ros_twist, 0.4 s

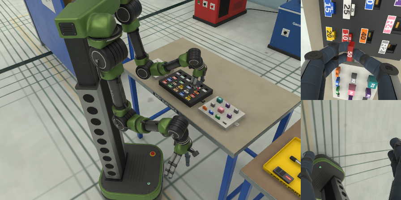R 379 -446 76, -14 -44 -89, -57 -70 43, 126, tips 0 -75 146, 12 74 147, -12 74 147. L 470 124 98, -11 -11 -99, 71 68 -16, 1, tips 0 9 143, 12 -10 146, -12 -10 146. Base. Camera 394 -1098 1080, -13 74 -66, 99 11 -7

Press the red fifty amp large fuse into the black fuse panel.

right_twist: {linear: {x: 0.000, y: 0.000, z: 0.000}, angular: {x: 0.00, y: 0.00, z: 0.00}}
right_gripper: {position: 0.126}
right_thumb: {thumb_x: 0.000, thumb_y: 0.000, thumb_z: 0.000}
right_index: {index_x: 0.000, index_y: 0.000, index_z: 0.000}
right_middle: {middle_x: 0.000, middle_y: 0.000, middle_z: 0.000}
left_twist: {linear: {x: -0.136, y: 0.198, z: -0.002}, angular: {x: 0.00, y: 0.00, z: 0.00}}
left_gripper: {position: 0.000}
left_thumb: {thumb_x: 0.000, thumb_y: 0.000, thumb_z: 0.000}
left_index: {index_x: 0.000, index_y: 0.000, index_z: 0.000}
left_middle: {middle_x: 0.000, middle_y: 0.000, middle_z: 0.000}
cmd_vel: {linear: {x: 0.000, y: 0.000}, angular: {z: 0.000}}
